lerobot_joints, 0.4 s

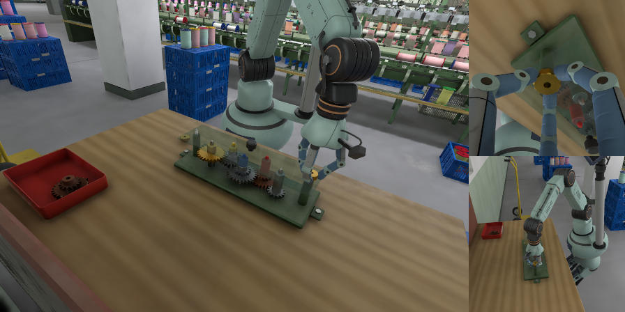R joints -47 25 92 -9 57 117, 348 374 110, 0 -1 -100, 40 -92 0, 24, tips 0 -20 145, 19 7 145, -15 13 145. Torso joints 227. Base. Camera 841 449 446, -72 -42 -55, -54 84 8
{"j1.pos": -46.7, "j2.pos": 24.5, "j3.pos": 92.0, "j4.pos": -8.7, "j5.pos": 57.3, "j6.pos": 117.5, "grip.pos": 17, "thumb_x.pos": 0.0, "thumb_y.pos": -19.6, "thumb_z.pos": 144.7, "index_x.pos": 19.0, "index_y.pos": 6.6, "index_z.pos": 145.1, "middle_x.pos": -15.0, "middle_y.pos": 13.4, "middle_z.pos": 145.2, "t1.pos": 227.2, "forward.pos": 0.0, "left.pos": 0.0, "turn_left.pos": 0.0}

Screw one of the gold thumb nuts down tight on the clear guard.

{"j1.pos": -46.7, "j2.pos": 24.5, "j3.pos": 92.1, "j4.pos": -8.8, "j5.pos": 57.1, "j6.pos": 113.7, "grip.pos": 19, "thumb_x.pos": 0.0, "thumb_y.pos": 12.5, "thumb_z.pos": 123.6, "index_x.pos": -24.5, "index_y.pos": -8.9, "index_z.pos": 109.6, "middle_x.pos": 19.5, "middle_y.pos": -17.1, "middle_z.pos": 109.6, "t1.pos": 227.2, "forward.pos": -0.1, "left.pos": 0.0, "turn_left.pos": 0.0}
